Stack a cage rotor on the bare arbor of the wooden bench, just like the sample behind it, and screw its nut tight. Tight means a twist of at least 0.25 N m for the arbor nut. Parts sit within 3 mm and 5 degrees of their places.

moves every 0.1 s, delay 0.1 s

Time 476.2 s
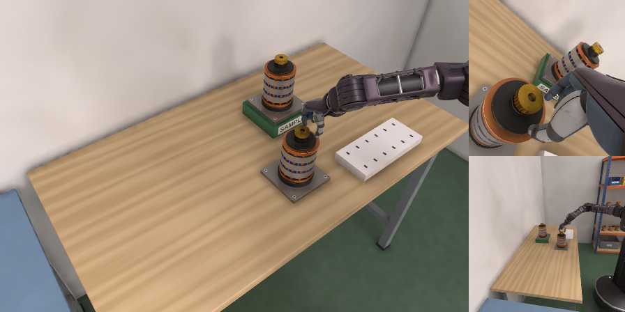C546 R548676449499600500454500589027t513511604i513565605m505536562r492534555l482533550e627620421

R468500496
R474499486t504504500
R484499482t508511501
R501500483t506512500
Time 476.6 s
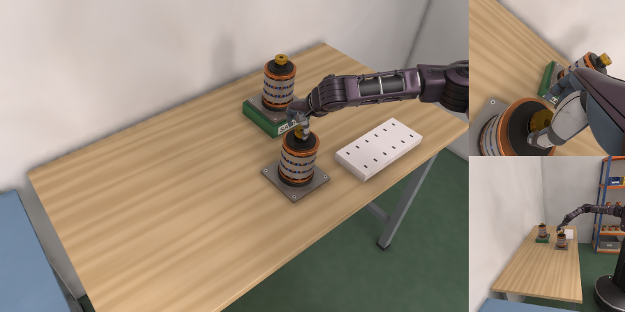C546 R538676447500600500454500589032t511507604i512567605m505536562r492534555l482533550e617620419

R518500485t502504500
R530499493t499500500e528496506
R533499501
R526500510t499498500
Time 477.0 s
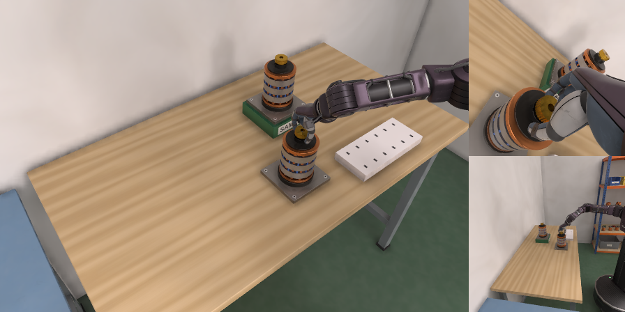C546 R544676443499600501453499589029t513513604i514574605m505536562r492534555l482533550e622620420

R519500514i499490500
R508498510i500491500
R502499504i500498500
Ri500501500
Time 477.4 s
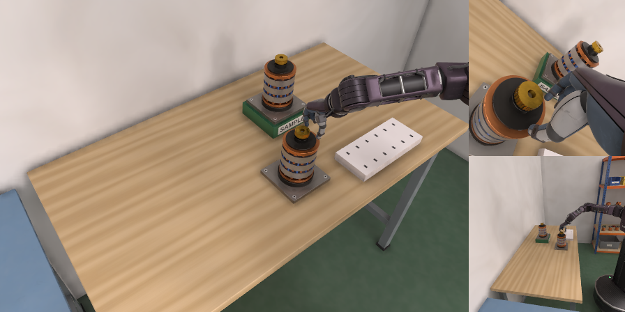C546 R550676448499600500454500589026t513512604i512565605m505536562r492534555l482533550e629619421

hold
hold
hold
R491500504
R481500508
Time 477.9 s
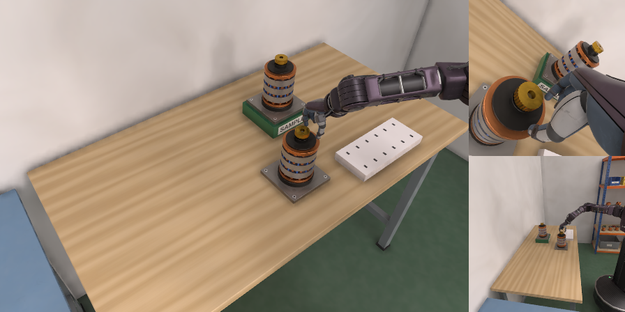C546 R550676448500600500454500589027t513512604i512567605m505536562r492534555l482533550e629619421

R471500504500499499500
R469500496
R474499486
R483499481t508510501
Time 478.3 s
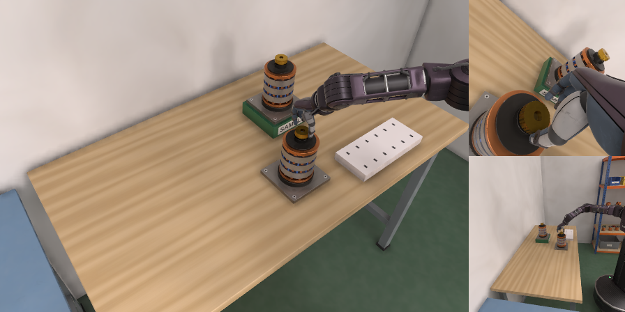C546 R542676449501600500453501588036t506503604i512567605m505536562r492534555l482533550e619620419

R501500482t506512500
R518499485t501504500e519497505
R530498493t499500500e530497507
R533498501e532498506
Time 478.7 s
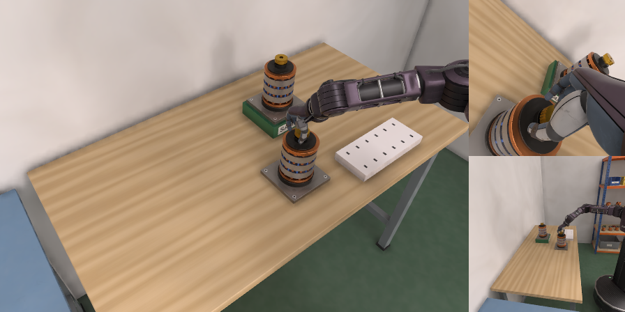C546 R540676443501600500453500588025t514513604i512567605m505536562r492534555l482533550e619620419

R527501510e524501504
R517500515i499489500e514502502
R498498516t500499500i500490500e497500499
R482499513i500498500
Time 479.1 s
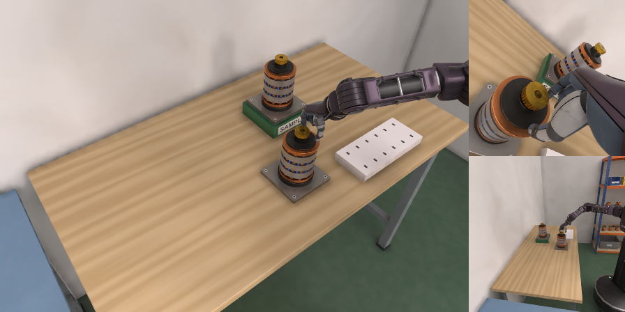C546 R550676446500600500453500588028t513512604i512568605m505536562r492534555l482533550e628619421

R470500505i500501500
R468500496
R474499486
R484499482t507510501
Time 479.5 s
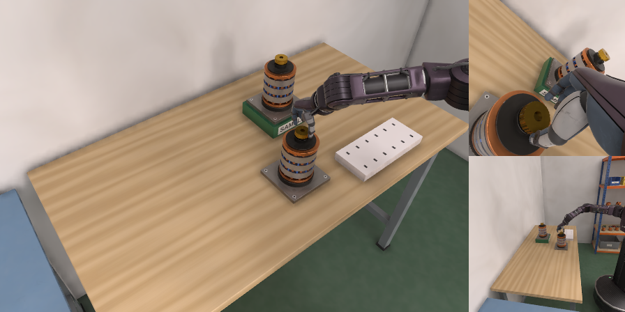C546 R542676449501600500453501588036t506503604i512566605m505536562r492534555l482533550e619620419

R501500482t506512500
R518500485t501504500
R530498493t499500500
R533498502t499498500
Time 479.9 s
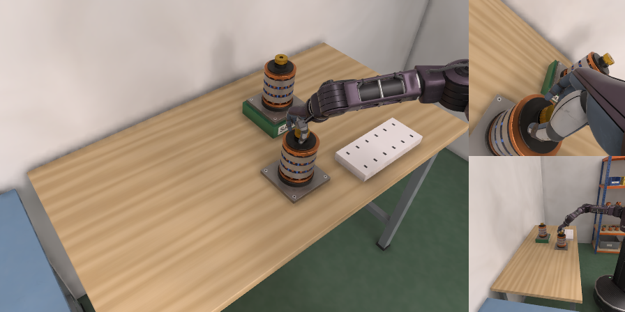C546 R540676443501600500453500588025t514513604i512567605m505536562r492534555l482533550e619620419

R527500511
R517500515i499489500
R498499515i500491500e494498499
R482499512i500498500e478498497
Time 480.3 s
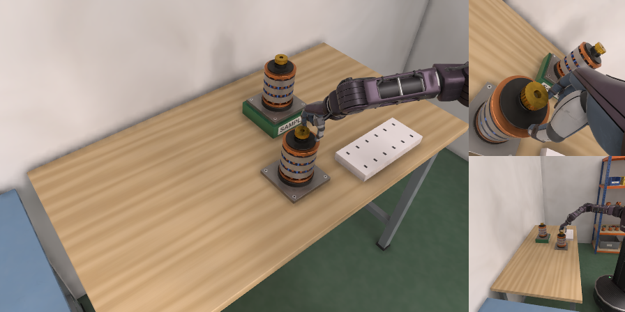C546 R550676446500600500453500588028t513512604i512568605m505536562r492534555l482533550e628620421

R470499505i500501500e471497494
R468500496
R474499487
R483499482t507510501
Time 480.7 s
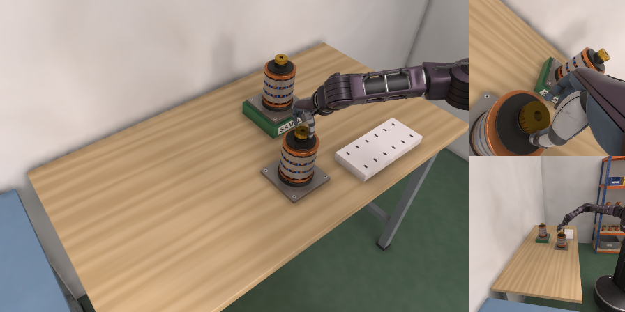C546 R542676449501600500453501588036t507503604i512566605m505536562r492534555l482533550e619619419

R501500482t505511500
R518500485t501504500
R531499493t499500500
R533499501
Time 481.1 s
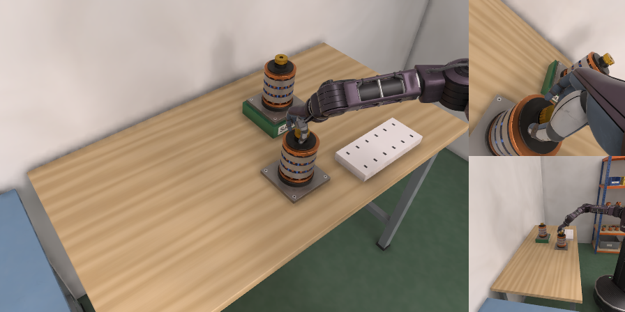C546 R540676443501600500453500588026t514513604i512566605m505536562r492534555l482533550e619619419

R527500510
R517499515t500499500i499489501
R498498515i500491500
R482499513i500498500e479499497
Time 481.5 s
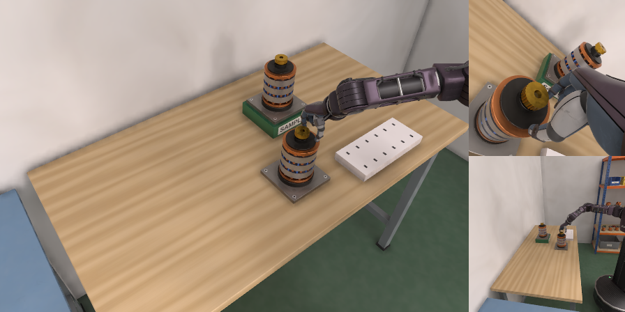C546 R550676446500600500453500588027t512512604i512568605m505536562r492534555l482533550e628620421

R470500505i500501500e470497494
R468500496
R474499486501500501500i500502500
R483500482t508510501
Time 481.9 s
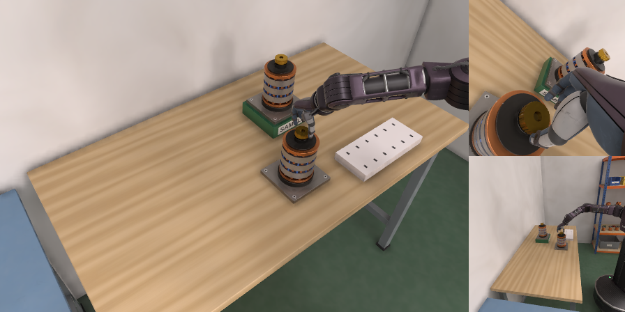C546 R542676449501600500453501588036t506503604i512566605m505536562r492534555l482533550e619619419

R501500482t506511500
R518500485t502504500
R530498493t499500500
R533499501
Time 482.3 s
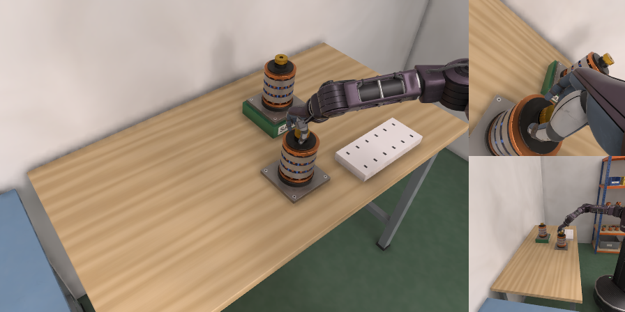C546 R540677443500600500453500588026t514513604i512567605m505536562r492534555l482533550e619619419

R527500510i500495500
R517499515i500489500
R498498515i500491500
R482499513i500498500e478499497
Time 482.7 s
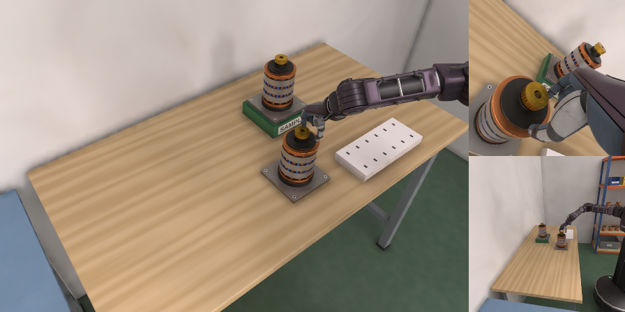C546 R550676446500600500453500588028t513512604i513568605m505536562r492534555l482533550e628620421

R470500505i500501500e470497494
R468500496i500502500
R474499487t504503500
R483499482t509510501
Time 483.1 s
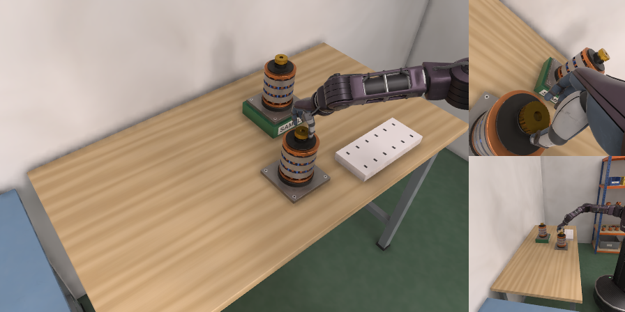C546 R542676449501600500453500588036t505503604i513566605m505536562r492534555l482533550e619619419

R501500482t507512500
R518500485t502504500
R530498493t499500500
R533498501
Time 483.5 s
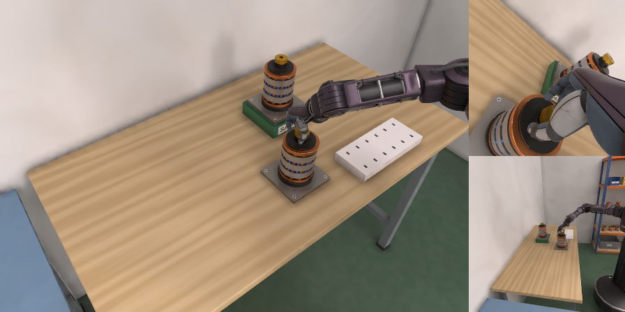C546 R540677443500600500453500588025t514513604i513567605m505536562r492534555l482533550e619619419

R527500510
R520500515t499499500i498489500
R509498511i499490500
R502499504i500497500
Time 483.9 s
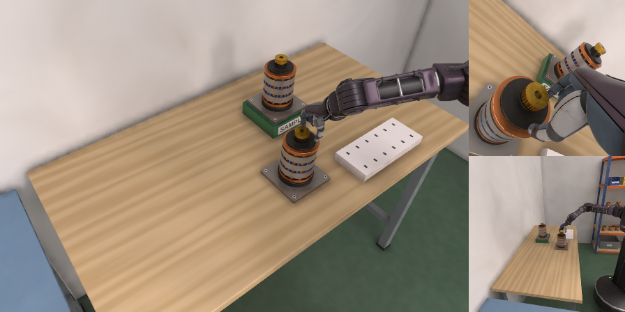C546 R550676446500600500453500588028t513512604i513568605m505536562r492534555l482533550e628620421

Ri500501500
hold
hold
hold
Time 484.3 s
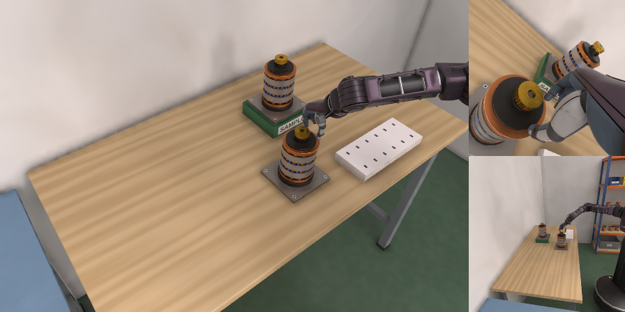C546 R550676448500600500453500588027t513512604i512566605m505536562r492534555l482533550e629620421

R490499504
R479499508e477496496
R469499504
R468499496
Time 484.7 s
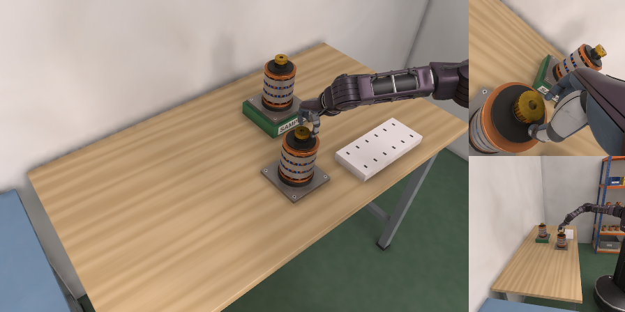C546 R546677450500600500453500588028t512511604i512567605m505536562r492534555l482533550e625619421

R474498486
R483498481t511509501
R499499481500501500500t512513501
R517500485t504505500
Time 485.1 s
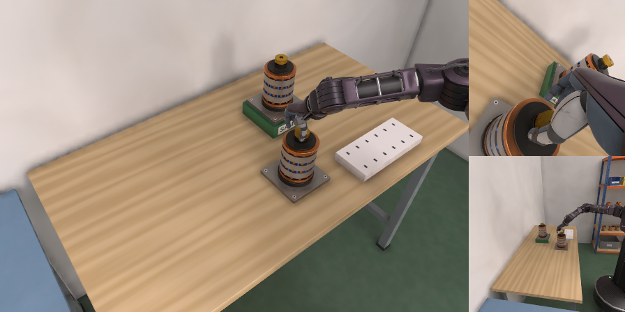C546 R537676445500600500453500588029t512510604i512567605m505536562r492534555l482533550e616619418

R530499493t500501500
R533498501t498498500
R527500510
R518499515t499499500i499489500
